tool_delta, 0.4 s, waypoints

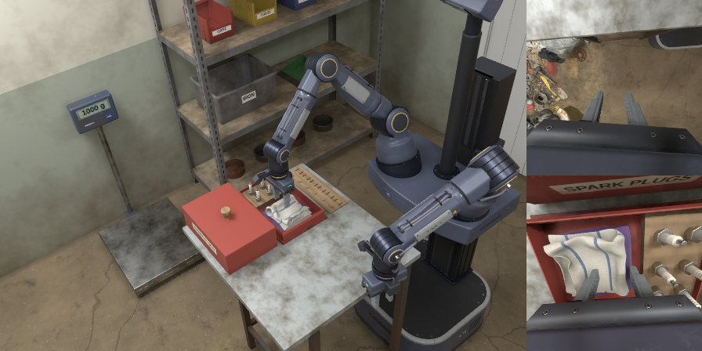R -50 1246 1309, 0 100 0, -58 0 81, 50. L 216 1179 817, 0 100 0, 90 0 43, 35. Base. Camera 1301, -6 65 76, 100 9 0

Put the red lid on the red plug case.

R506500470500501499500 L499500500 B500500500
